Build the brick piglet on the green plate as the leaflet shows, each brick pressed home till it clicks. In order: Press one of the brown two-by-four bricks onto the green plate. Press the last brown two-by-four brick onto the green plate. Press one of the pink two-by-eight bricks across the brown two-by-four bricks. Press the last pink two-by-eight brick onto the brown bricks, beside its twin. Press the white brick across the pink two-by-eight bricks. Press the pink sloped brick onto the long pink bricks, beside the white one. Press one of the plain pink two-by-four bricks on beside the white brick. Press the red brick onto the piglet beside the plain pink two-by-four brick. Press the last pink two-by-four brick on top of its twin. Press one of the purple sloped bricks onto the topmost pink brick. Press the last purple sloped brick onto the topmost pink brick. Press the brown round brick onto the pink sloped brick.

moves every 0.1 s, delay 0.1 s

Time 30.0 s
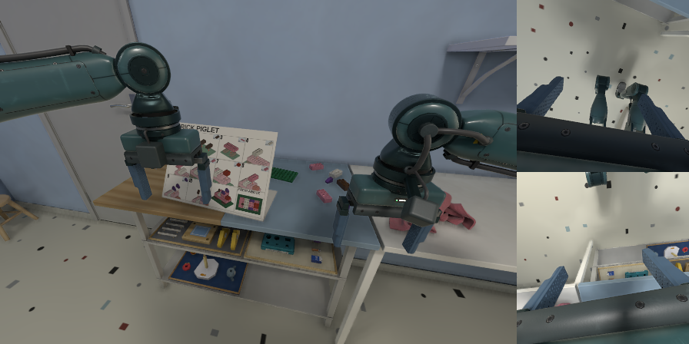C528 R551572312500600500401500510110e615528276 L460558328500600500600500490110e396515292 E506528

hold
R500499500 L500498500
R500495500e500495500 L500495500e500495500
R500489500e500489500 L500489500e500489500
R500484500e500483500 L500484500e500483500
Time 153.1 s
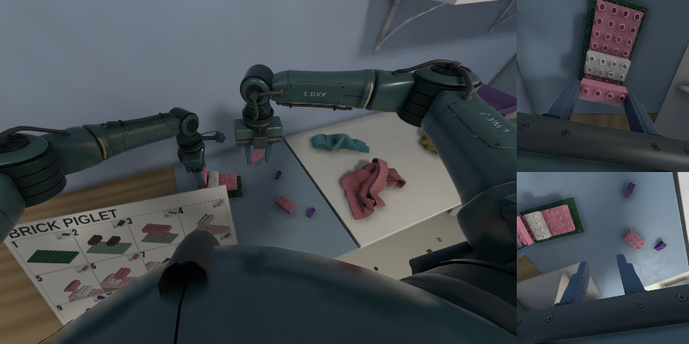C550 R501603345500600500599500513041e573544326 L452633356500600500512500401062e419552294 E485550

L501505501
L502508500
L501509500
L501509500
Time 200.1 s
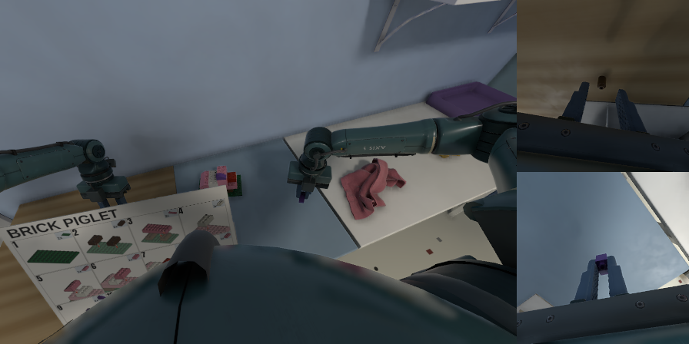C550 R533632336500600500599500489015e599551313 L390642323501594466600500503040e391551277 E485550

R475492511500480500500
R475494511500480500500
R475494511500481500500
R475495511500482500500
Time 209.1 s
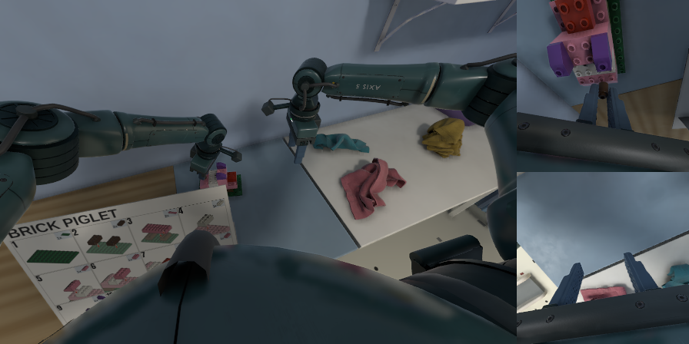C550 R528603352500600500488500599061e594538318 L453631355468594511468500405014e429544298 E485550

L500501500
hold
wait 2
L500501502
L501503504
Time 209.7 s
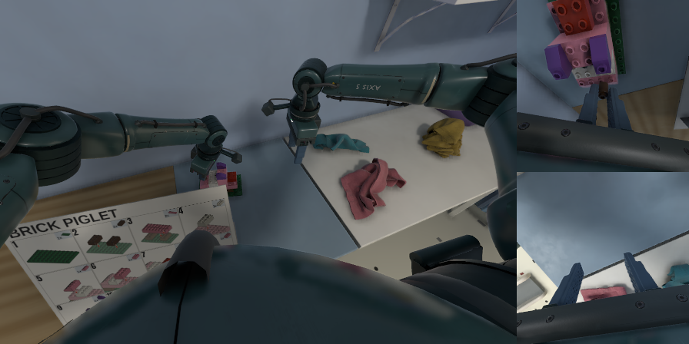C550 R528603352500600500488500599061e594538318 L453631355468594511468500405014e429544298 E485550

L502504503
L502504501
L501503500
L501504500
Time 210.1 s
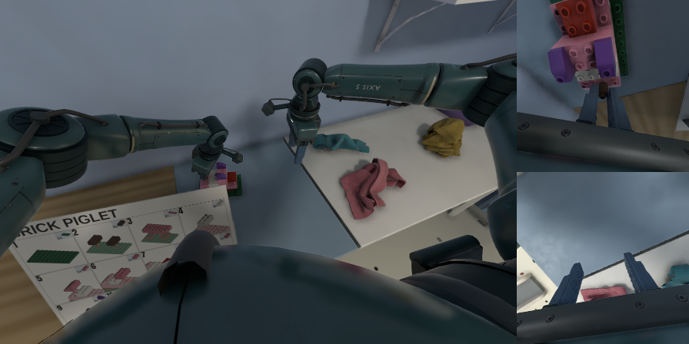C550 R528603352500600500488500599061e593538318 L454633356468594511468500405014e431546298 E485550

L501507500
L500511500
L500515500
L501518499
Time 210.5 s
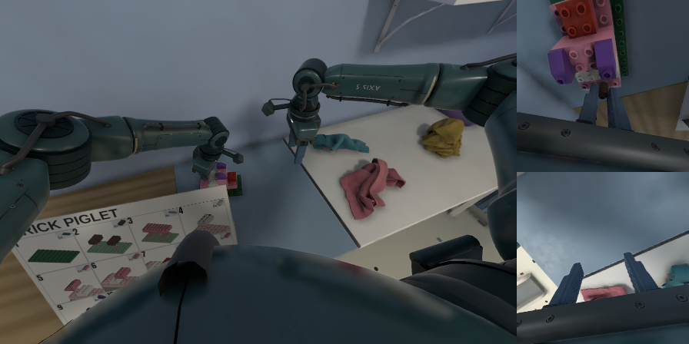C550 R527603353500600500488500599061e593538318 L453633357467594511468500405015e432547298 E485550

L500513500
L500512499
L500507499
L500502499
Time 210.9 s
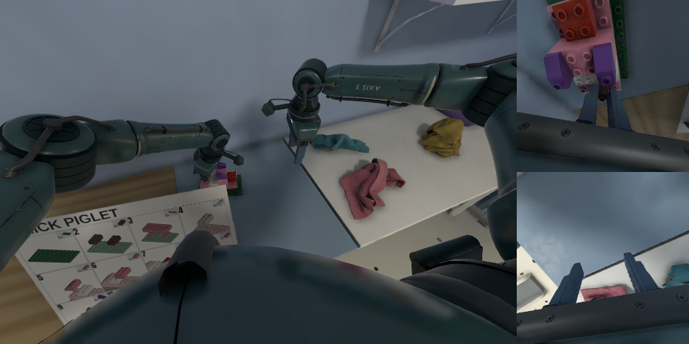C550 R527603353500600500488500599061e593539319 L454635357467594512468500405014e432548298 E485550

L500500499
hold
hold
hold
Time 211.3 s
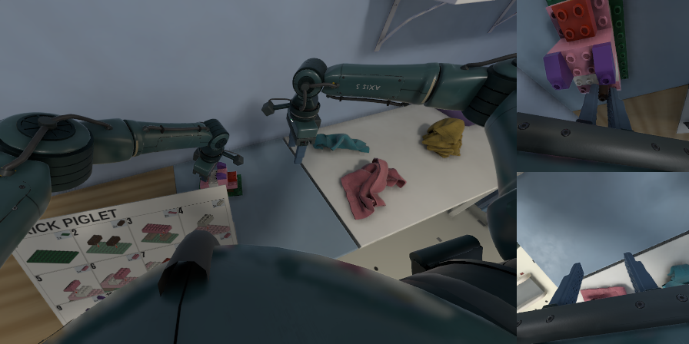C550 R528603352500600500488500599061e594538318 L454635356468594511468500405014e431547298 E485550

L499500500500500500510
hold
R500500500
hold
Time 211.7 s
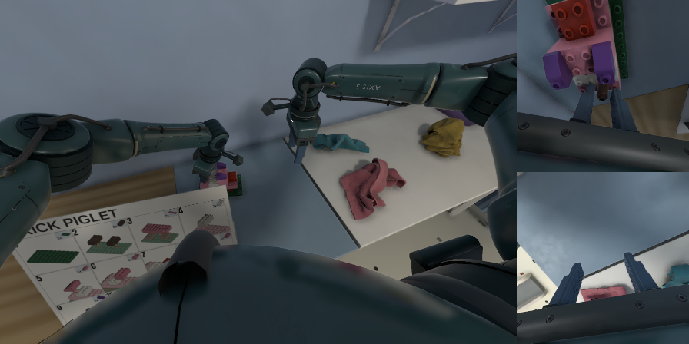C550 R528603352500600500488500599061e594538318 L454635356468594511468500405024e431547298 E485550

L500499500
L500494500
L500488500500500499500
L498481500499500496500
L494477499497500492540e481482497
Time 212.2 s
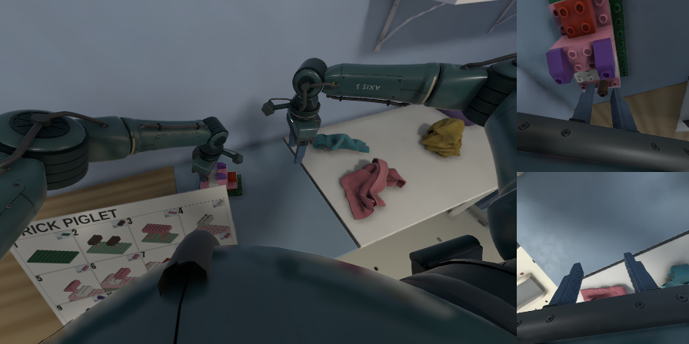C550 R528603352500600500488500599061e593538318 L454631356469594511468500405024e428544297 E485550

L486478497495500488540
L481481496495500485540
L479486496495500485534
L480489497496501487500
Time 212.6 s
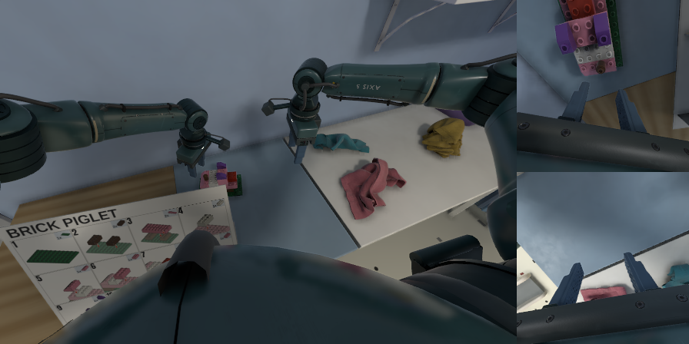C550 R528603352500600500488500599061e594538318 L447622355487599505468500405049e415540293 E485550

L485493498497500490500
L490496498498500493500
L495499499
hold
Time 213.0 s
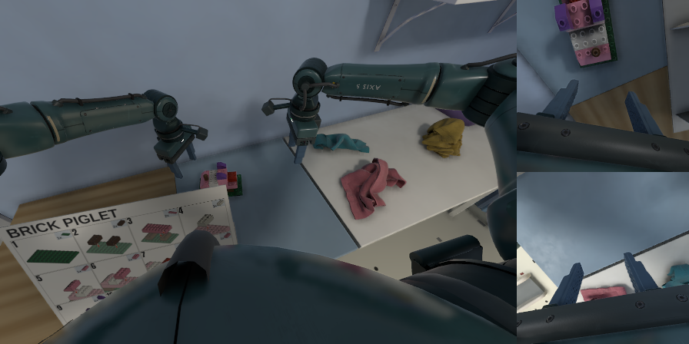C550 R528603352500600500488500599061e594538318 L441620354500600501467501405070e408540290 E485550

L500500500
hold
hold
hold
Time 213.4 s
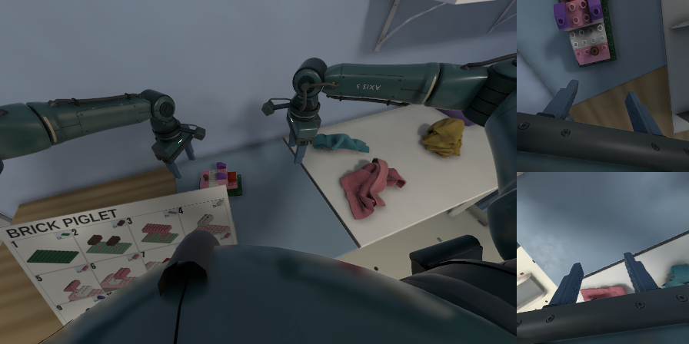C550 R528603352500600500488500599061e594538318 L441620354500600500467500405070e408540290 E485550

hold
hold
hold
hold
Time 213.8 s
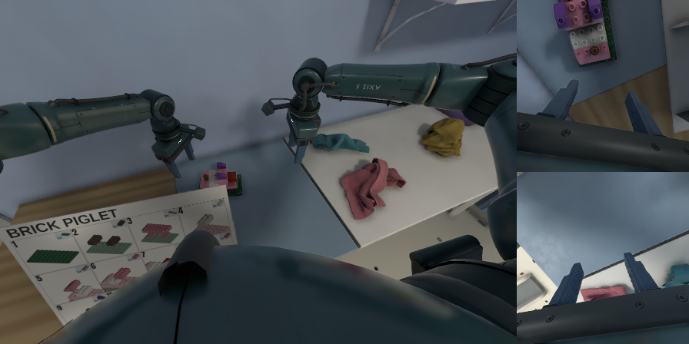C550 R528603352500600500488500599061e593538318 L441620354500600500467500405070e408540290 E485550

done
